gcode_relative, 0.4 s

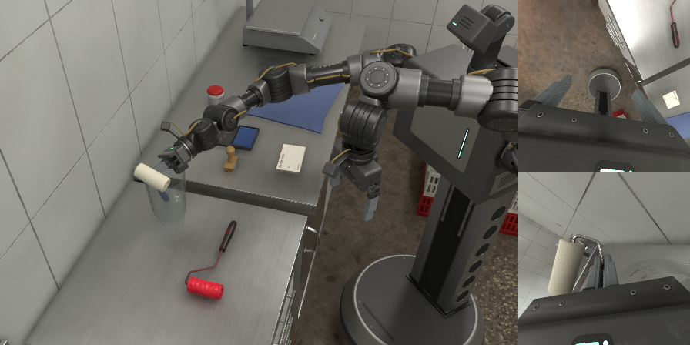R 867 -330 153, 95 23 -19, 8 -80 -60, 5. L 547 134 327, 0 0 -100, 0 -100 0, 110. Camera 1137 767 1176, -36 -64 -68, -87 49 0

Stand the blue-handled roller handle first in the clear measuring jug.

T1 G91 G1 X-0.4 Y0.4 Z-1.0 A0.0 B0.0 C0.0 S0.0
